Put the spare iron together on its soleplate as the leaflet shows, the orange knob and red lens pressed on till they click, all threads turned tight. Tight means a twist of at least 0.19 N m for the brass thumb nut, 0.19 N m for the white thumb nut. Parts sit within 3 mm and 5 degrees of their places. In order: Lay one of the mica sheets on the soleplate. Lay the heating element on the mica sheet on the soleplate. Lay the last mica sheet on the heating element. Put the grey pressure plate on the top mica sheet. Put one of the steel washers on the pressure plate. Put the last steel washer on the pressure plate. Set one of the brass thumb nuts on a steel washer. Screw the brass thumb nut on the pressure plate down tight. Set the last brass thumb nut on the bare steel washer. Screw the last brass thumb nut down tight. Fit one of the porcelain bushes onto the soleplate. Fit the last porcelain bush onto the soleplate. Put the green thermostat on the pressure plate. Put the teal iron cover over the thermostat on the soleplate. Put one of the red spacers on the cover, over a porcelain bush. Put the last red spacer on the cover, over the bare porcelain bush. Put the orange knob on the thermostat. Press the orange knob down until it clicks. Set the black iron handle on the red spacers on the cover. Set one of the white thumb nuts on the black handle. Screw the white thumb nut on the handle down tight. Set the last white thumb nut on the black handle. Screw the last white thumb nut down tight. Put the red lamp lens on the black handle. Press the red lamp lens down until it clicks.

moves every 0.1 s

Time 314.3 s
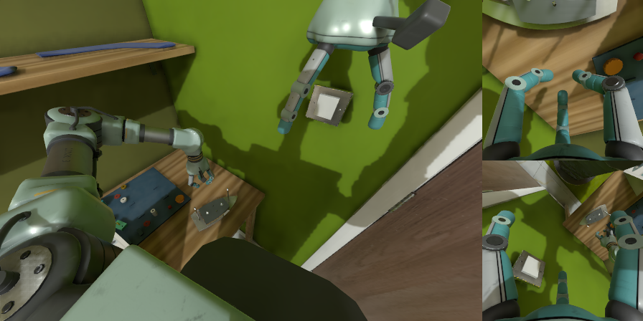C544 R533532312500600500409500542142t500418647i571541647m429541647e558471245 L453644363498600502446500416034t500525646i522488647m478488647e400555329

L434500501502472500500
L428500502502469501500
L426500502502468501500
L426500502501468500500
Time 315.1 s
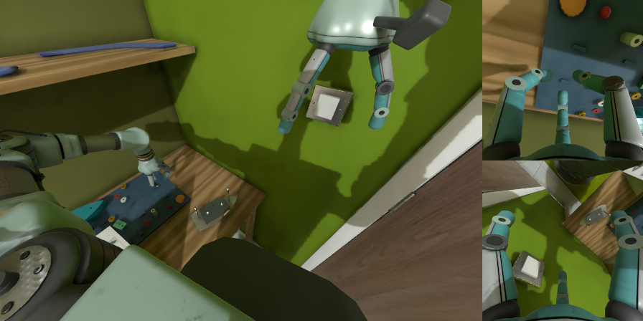C544 R533532312500600500409500542142t500418647i571541647m429541647e559471246 L403644365496600503518504402034t500525646i522488647m478488647e377557305

L425500502502468500500
L425500502502468500500
L425499503503468500500
L426500502503468500500
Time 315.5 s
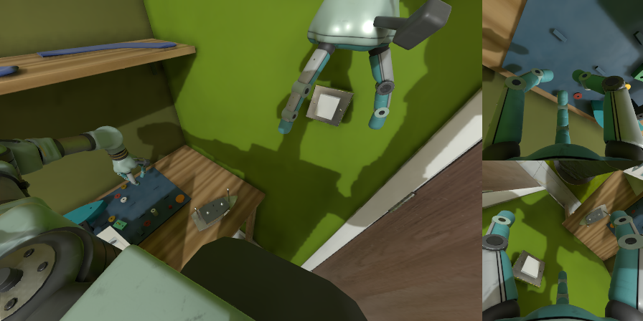C544 R533532312500600500409500542142t500418647i571541647m429541647e559471246 L377644366496600504554505416034t500525646i522488647m478488647e373558299

L433505502503471500500
L443511501502475501500
L463518501501484501500
L482521500
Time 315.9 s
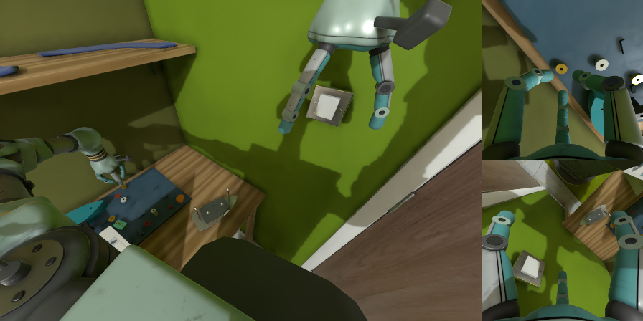C544 R533532312500600500409500542142t500418647i571541647m429541647e559471246 L356647367495600504577507437034t500525646i522488647m478488647e375559302

L496517499
hold
hold
hold
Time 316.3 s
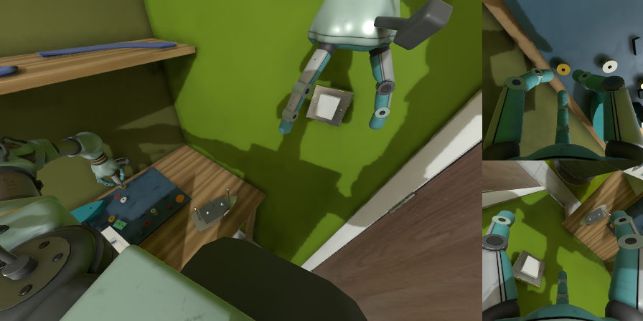C544 R533532312500600500409500542142t500418647i571541647m429541647e559471246 L355651367494600504578507438034t500525646i522488647m478488647e377560304

hold
L501500499
L502500499
hold
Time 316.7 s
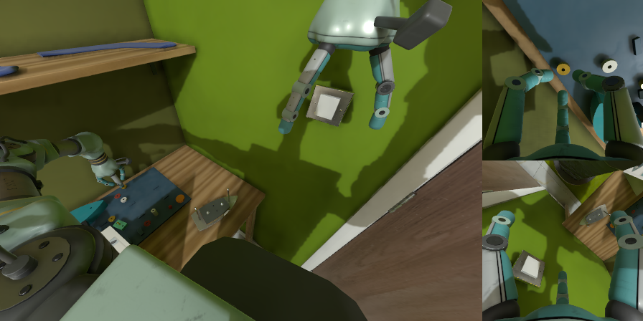C544 R533532312500600500409500542142t500418647i571541647m429541647e559471246 L355651367494600504578507438034t500525646i522488647m478488647e377560304

L502500499
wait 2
L502507500
L504513501
L504520500
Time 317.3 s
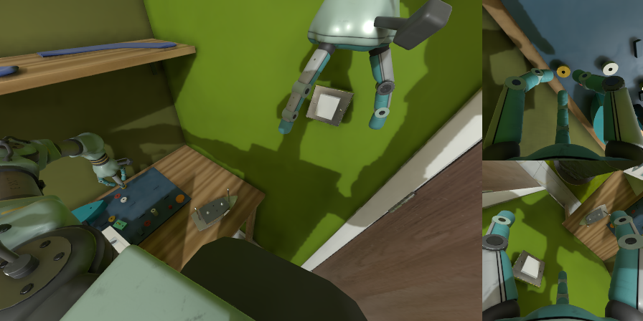C544 R533532312500600500409500542142t500418647i571541647m429541647e559471246 L356653368494600504578507438034t500525646i522488647m478488647e378561306

L503521500501500500500
L501519498
L501514499
hold
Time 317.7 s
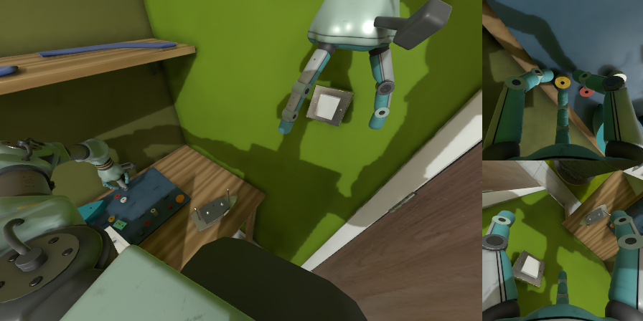C544 R533532312500600500409500542142t500418647i571541647m429541647e559471246 L356660368494600505578508438034t500525646i522488647m478488647e380564308

hold
hold
hold
Lt500497501i496502500m504502500
Li495502500
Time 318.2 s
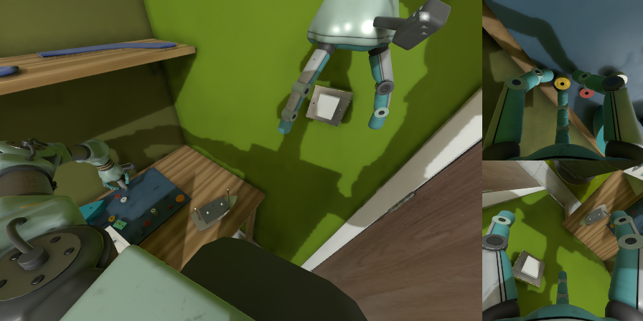C544 R533532312500600500409500542142t500418647i571541647m429541647e559471246 L356660368494600505578507438033t500525646i521488647m479488647e380564309

Lt500496501i495503500m504503500
L500502499t500495500i495503500m504503500
Lt500494500i495503500m505503500
Lt500494500i499500500m501500500
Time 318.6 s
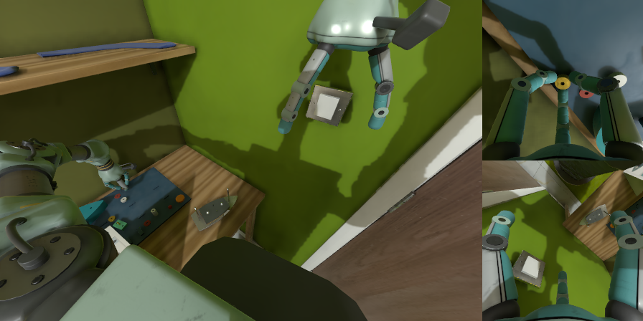C544 R533532312500600500409500542142t500418647i571541647m429541647e559471246 L356660368495600505578507438022t500519647i516491647m483491647e380564309

Lt500499500i497501499m502501499
Lt500497498i493504497m507503497
Lt500494496i488507494m511506494
Lt500491496i487507493m513507494
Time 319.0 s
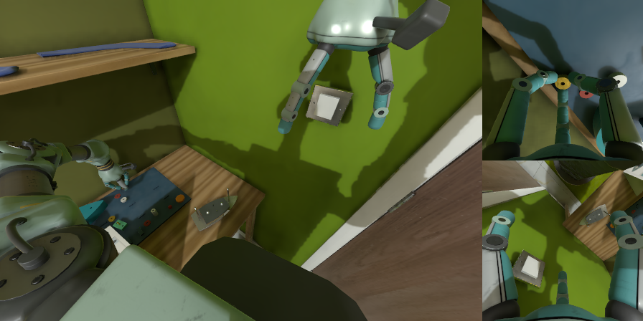C544 R533532312500600500409500542142t500418647i571541647m429541647e559471246 L356660368494600505578507438020t500518646i516492647m484491647e380564309

hold
L500500499t500492497
L500498499
L500493499
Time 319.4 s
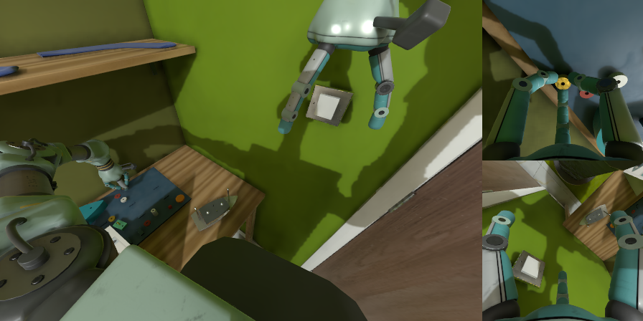C544 R533532312500600500409500542142t500418647i571541647m429541647e559471246 L356660368494600505578508438019t500518646i515492647m484491647e380564309

L501488498
L501482498
L501478498
L501477498
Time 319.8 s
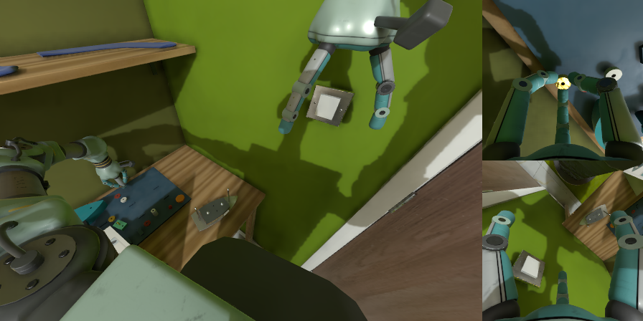C544 R533532312500600500409500542142t500418647i571541647m429541647e559471246 L356655368494600505578508438019t500518646i515492647m484491647e378562306

L500479498
L501487499
hold
hold
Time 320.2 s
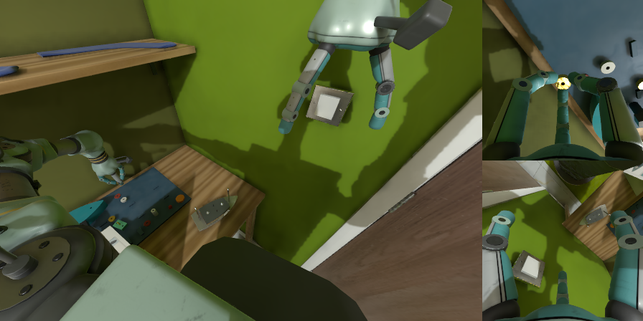C544 R533532312500600500409500542142t500418647i571541647m429541647e559471246 L356650368494600505578508438019t500518646i515492647m484491647e376560304

L501499499i488505494m511507494
hold
hold
hold
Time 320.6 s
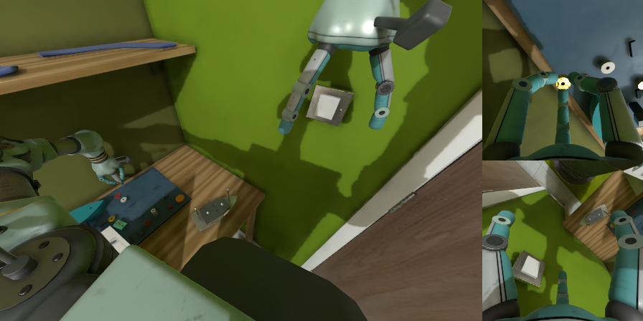C544 R533532312500600500409500542142t500418647i571541647m429541647e559471246 L356649368494600505578508438020t500518646i515492647m484492647e376560303

hold
L512499502500502500500
L524498507500505500500
L543495513499508500500
L555493518499511500500
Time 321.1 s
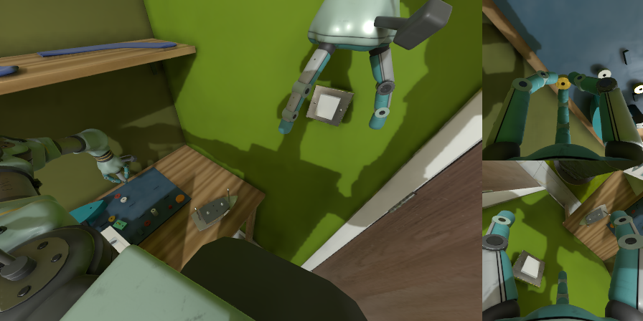C544 R533532312500600500409500542142t500418647i571541647m429541647e559471246 L363649370495600505575507434020t500518646i515492647m484492647e377560304

L566492521499513500500
L570492523500514500500
L573492523500515500500e520496528
L573492522499515499500
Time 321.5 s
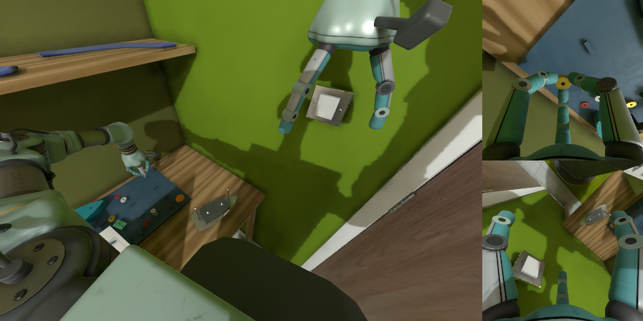C544 R533532312500600500409500542142t500418647i571541647m429541647e559471246 L386646378495600505563507423020t500518646i515492647m484492647e381559311

L573491519499515499500
L574491515499515499500
L576491509500516500500
L576491503500516500500
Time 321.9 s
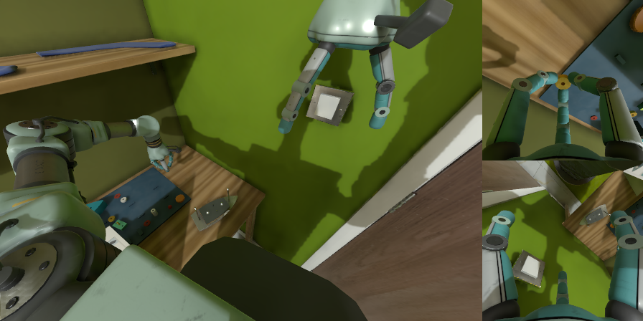C544 R533532312500600500409500542142t500418647i571541647m429541647e559471245 L412643384497600505548506413019t500518646i515492647m484492647e390558321

L576491496500516500500
L576491491500516499500e526492522
L576491488500516499500
L575491486499516499500
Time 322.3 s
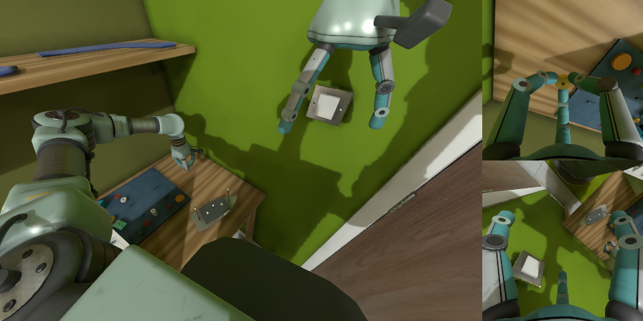C544 R533532312500600500409500542142t500418647i571541647m429541647e558471245 L438640383498600505530506405019t500518646i515492647m484492647e399556328

L575491486499516500500
L575491486500516500500
L576491485500516499500
L575491483500516499500
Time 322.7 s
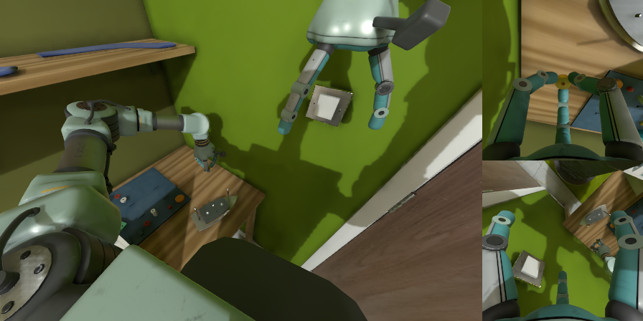C544 R533532312500600500409500542142t500418647i571541647m429541647e558471245 L464637379499600505511505401019t500518646i515492647m484492647e411554336

L573491477500516499500e548490520
L571491472500517500500e547489517
L567490465500517500500
L565490459500517499500
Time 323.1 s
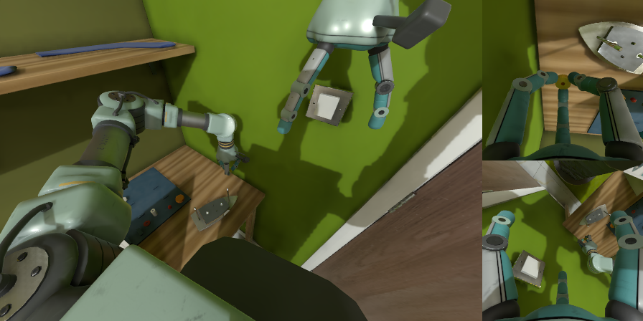C544 R532532312500600500409500542142t500418647i571541647m429541647e558471245 L489633370500600505491505401019t500518646i515492647m484492647e427551342

L562490455500517499500
L561491454500517499500
L558491456500517500500
L553492459500515500500
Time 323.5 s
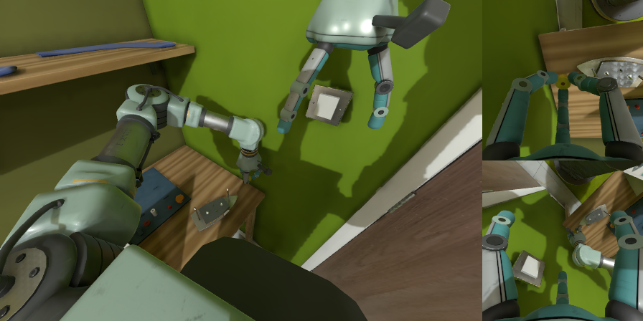C544 R532532312500600500409500542142t500418647i571541647m429541647e558471245 L510630355502600505471505404019t500518646i515492647m484492647e443548345

L542493466500512500500
L530495475500508499500
L516498486500505499500
hold
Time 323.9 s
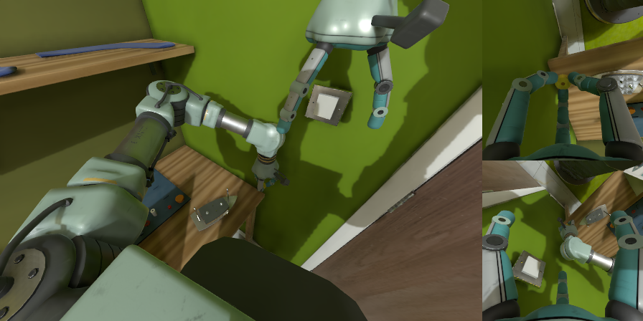C544 R532532312500600500409500542142t500418647i571541647m429541647e557471246 L522628346503600505460505408019t500518646i515492647m484492647e454547346

L501501498
Lt500491496i489506495m512506494
hold
hold
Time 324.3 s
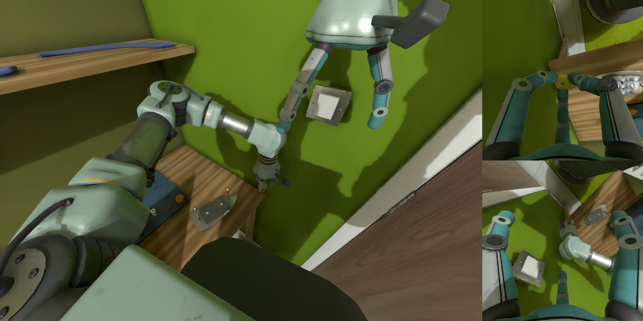C544 R532532312500600500409500542142t500418647i571541647m429541647e558471246 L523628345503600504459505409020t500518646i515492647m484491646e455547346

hold
hold
L499501498
hold
hold
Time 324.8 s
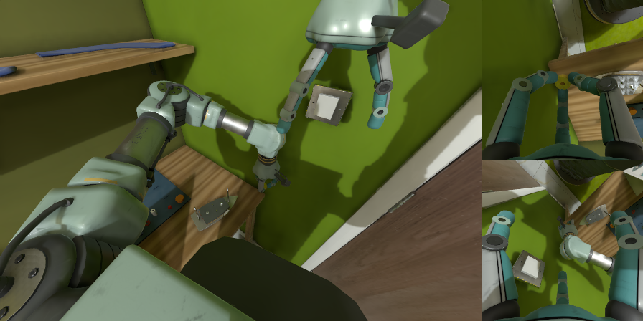C544 R532532312500600500409500542142t500418647i571541647m429541647e558471246 L522628345503600504459505409020t500518646i515492647m484491646e454547346

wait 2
L500500499501500501500 B499499507
B498497521
B497495537
L500500498500500500500 B496494550
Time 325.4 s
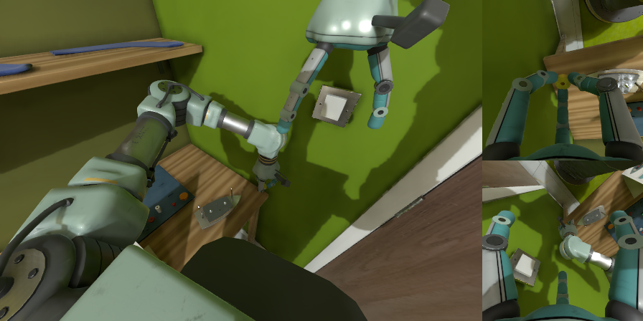C544 R532532312500600500409500542142t500418647i571541647m429541647e557471245 L522628345502600505459506409020t500518646i515492647m484491646e454546346

L500500498 B495492561
B494491570
B493490576
B493490578
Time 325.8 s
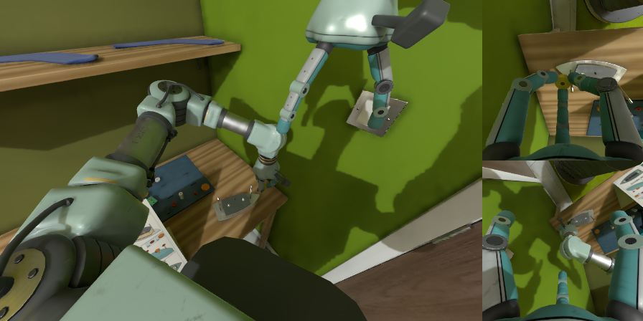C544 R532532312500600500409500542142t500418647i571541647m429541647e557471245 L522628345503600505459505409020t500518646i515492647m484491646e455546346

B494490576
Li488505494m511507494 B494491571
B495492563
B495493553
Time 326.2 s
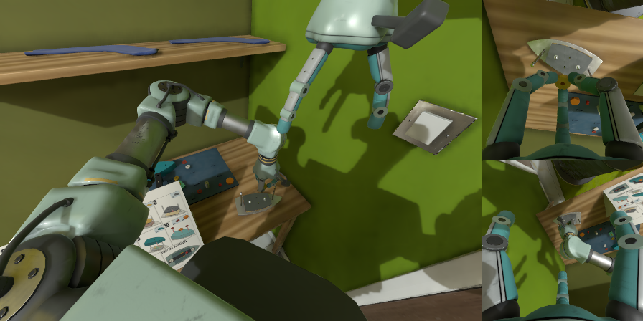C544 R532532312500600500409500542142t500418647i571541647m429541647e558471246 L522628345503600505459505409019t500518646i515492647m484492646e455547346

B497495539
B498497524
hold
hold
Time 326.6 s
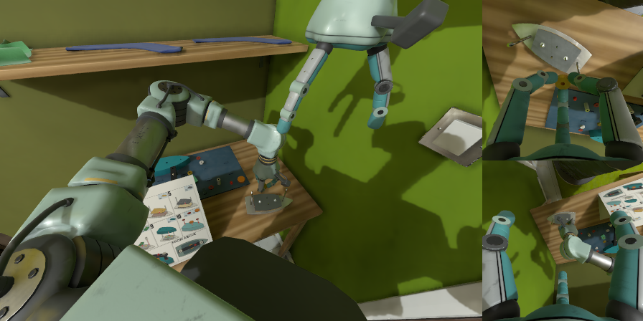C544 R532532312500600500409500542142t500418647i571541647m429541647e558471246 L522628346503600505459505409019t500518646i515492647m484492646e455547346

hold
hold
hold
hold
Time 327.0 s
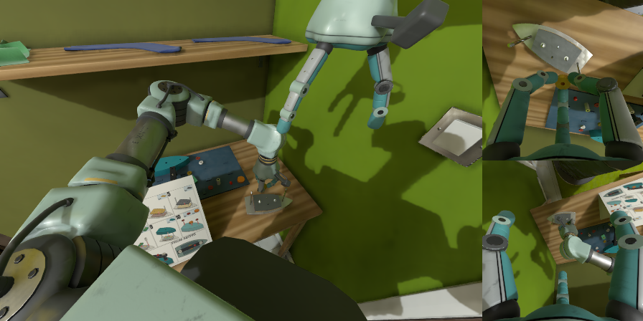C544 R532532312500600500409500542142t500418647i571541647m429541647e557471245 L522628345503600505459505409019t500518646i515492647m484492646e455547346

R500498498 L500497498
R501492498e500493504 L500491499e501490500
R501482499e500484503 L501481499e501481500
R501473498e500476503 L501472499e501472500
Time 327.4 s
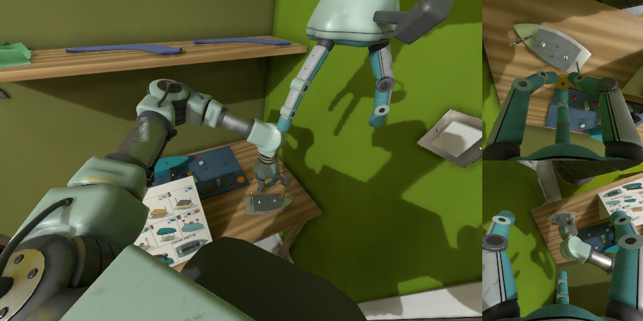C544 R532531312500600500409500542142t500418647i571541647m429541647e557471245 L522627345503600505459505409019t500518646i515492647m484492646e455546346

R500470498e499474503 L501469499e501470500
R500472497e500475503 L500471498e501471500
R501475498e500475504 L500474499e501473500
R501477498e501475504 L500476499e501474500
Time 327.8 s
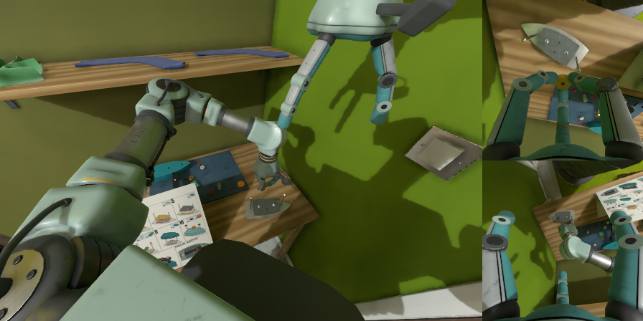C544 R532530312500600500409500542142t500418647i571541647m429541647e557471245 L522626345503600505459505409019t500518646i515492647m484492646e455545346

R501478499e501475504 L500478499e501475500
R500482498e501475504 L500482498e502478500
R500489498e501483504 L500489498
hold
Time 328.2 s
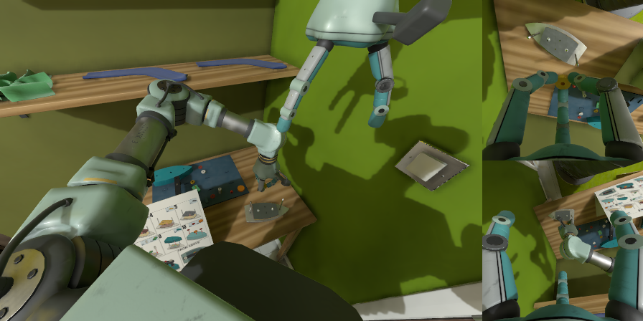C544 R532532312500600500409500542142t500418647i571541647m429541647e557471245 L522628345503600505459505409019t500518646i515492647m484492646e455546346

hold
R501501498
hold
hold
